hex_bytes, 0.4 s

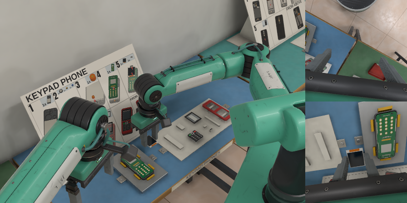R -9 925 913, 0 100 0, -73 1 -68, 35. L -129 720 558, 0 100 0, -46 0 -89, 110. Camera 987, 0 64 77, 100 0 0

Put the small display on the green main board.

81BB228A9800800800B377FE805801800800800000
